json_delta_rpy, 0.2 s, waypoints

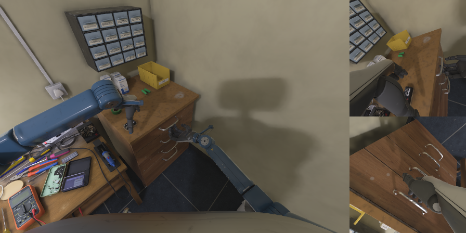R 803 -5 64, 61 69 39, 26 30 -92, 0, tips 91 136 113, 33 114 149, 7 120 158, -19 111 150, -45 97 129. L 669 212 221, 0 0 -100, -100 0 0, 136, tips 21 15 175, 30 -148 177, 6 -149 178, -18 -150 173, -40 -147 146. Camera 140 0 748, 72 -1 -70, -2 -100 0

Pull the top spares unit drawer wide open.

{"right": {"position": {"x": 11.3, "y": 11.5, "z": 8.3}, "rotation": {"roll": -0.4, "pitch": 0.5, "yaw": -0.1}, "thumb": {"thumb_x": 0.5, "thumb_y": 0.5, "thumb_z": 0.4}, "index": {"index_x": 0.0, "index_y": -0.3, "index_z": 0.2}, "middle": {"middle_x": 0.0, "middle_y": 0.0, "middle_z": -0.1}, "ring": {"ring_x": 0.0, "ring_y": -0.1, "ring_z": 0.0}, "little": {"little_x": 0.0, "little_y": -0.1, "little_z": -0.1}}, "left": {"position": {"x": -0.3, "y": -0.1, "z": 0.3}, "rotation": {"roll": 0.0, "pitch": -0.1, "yaw": 0.0}}}
